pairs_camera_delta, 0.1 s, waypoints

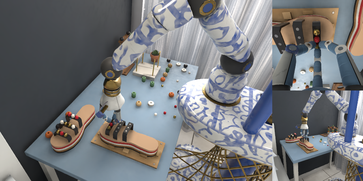R -96 119 801, -7 76 65, -61 -54 58, 9, tips 0 -13 146, 11 6 147, -11 6 147. Base. Camera 1490, 6 -76 -65

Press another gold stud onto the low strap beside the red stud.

position x=-1 y=+0 z=+0 rotation rx=+0.3 ry=+0.1 rz=-0.2 grip=-9 thumb thumb_x=+0 thumb_y=+3 thumb_z=-1 index index_x=-4 index_y=-2 index_z=-2 middle middle_x=+5 middle_y=-3 middle_z=-2 | base forward=+0 left=+1 turn_left=+0.0
